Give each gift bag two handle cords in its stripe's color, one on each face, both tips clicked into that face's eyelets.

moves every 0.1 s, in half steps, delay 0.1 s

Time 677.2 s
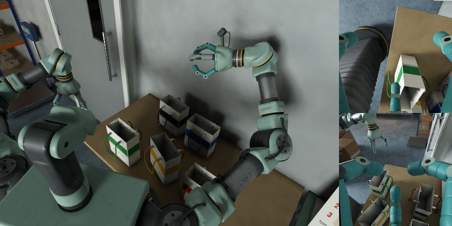C543 R529596429412529538548554570040t500472632i524514633m476514632e581619351 L402669443500600500502500600122t500569647i560465647m441466647e349628395

B504516417
B504517415
B505517413
B505517412
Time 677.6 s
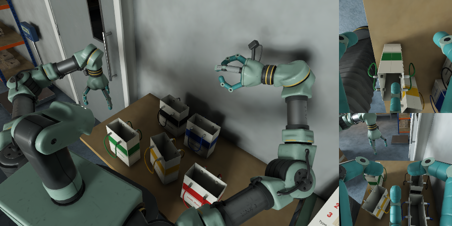C543 R551596412423529557563554557040t500472632i524514633m476514632e584619325 L431669455500600500525500597122t500569647i560465647m441466647e368628420

B505517413
B505517415
B504516419
B504515423
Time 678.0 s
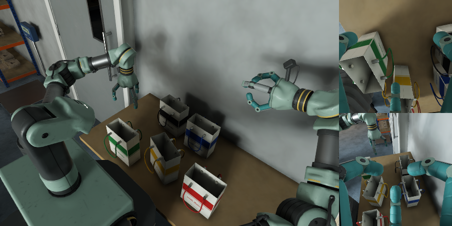C543 R570596390440529574574554540040t500472632i524514633m476514632e581619297 L464669461500600500548500588122t500569647i560465647m441466647e394628442

B503514429
B503513435
B503512443
B503510451
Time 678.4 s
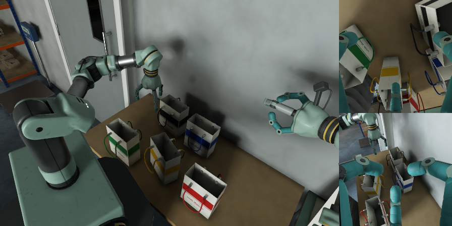C543 R581596369455529585581554524040t500472632i524514633m476514632e572619274 L490669459500600500564500577122t500569647i560465647m441466647e419628454

B502508460
B501506470
B501504481
B500502491
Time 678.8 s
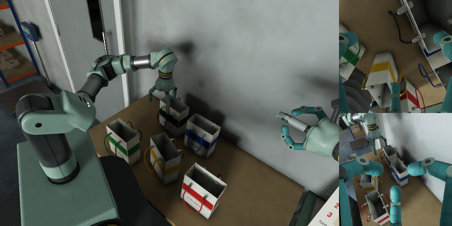C543 R585596357464529589583554516040t500472632i524514633m476514632e566619263 L504669456500600500572500570122t500569647i560465647m441466647e435628459

hold
hold
hold
hold
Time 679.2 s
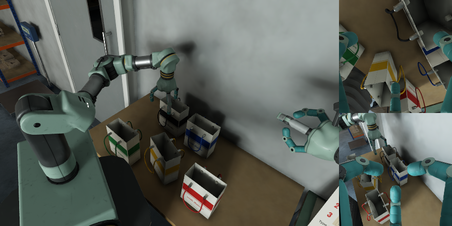C543 R585596356465529589583554515040t500472632i524514633m476514632e565619261 L505669456500600500572500569122t500569647i560465647m441466647e437628460

L503502508
L510508523500498500500
L520516547
L530524566500496500500
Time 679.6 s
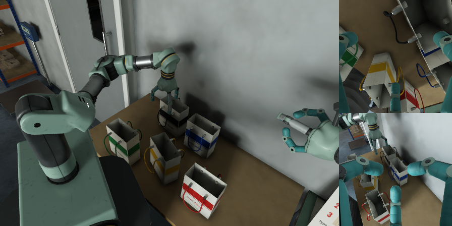C543 R585596356465529589583554515040t500472632i524514633m476514632e565619261 L506670458500600500572500570122t500569647i560465647m441466647e437629460

L534528572500496500500
L530526566500494500500
L521516545
L509506525503498499500
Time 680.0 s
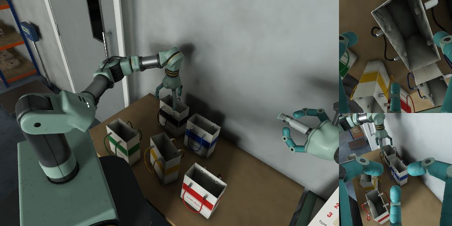C543 R585596356465529589583554515040t500472632i524514633m476514632e565619261 L512675470500600499570501572122t500569647i560465647m441466647e443629459

hold
hold
hold
hold
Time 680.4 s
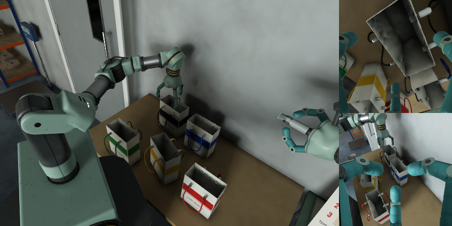C543 R585596356465529589583554515040t500472632i524514633m476514632e565619261 L513675472500600500570500572122t500569647i560465647m441466647e444630459

hold
hold
hold
hold
hold
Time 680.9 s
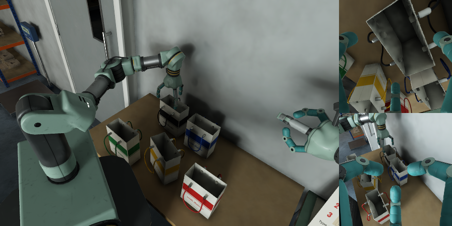C543 R585596356465529589583554515040t500472632i524514633m476514632e565619261 L513676472500600500570500572122t500569647i560465647m441466647e444630459

L499496497
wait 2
L501504496
L504512495
L506524496500502500500
L508536497
